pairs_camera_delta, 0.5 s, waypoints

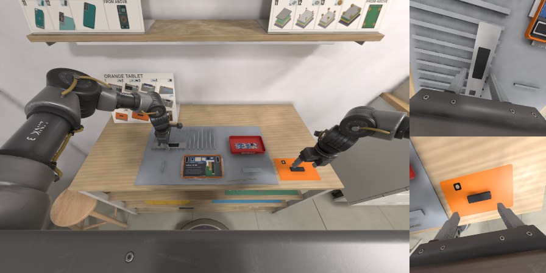R 471 134 642, 0 62 79, 100 -1 0, 86. L -208 42 779, 0 61 79, 0 79 -61, 50. Base. Head 0 52. Camera 668, 0 -61 -79

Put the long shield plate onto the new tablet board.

R: position x=+0 y=+0 z=+0 | L: position x=+0 y=+3 z=+3 rotation rx=+0.1 ry=+0.0 rz=-0.1 grip=-4 | base forward=+0 left=+0 turn_left=+0.0
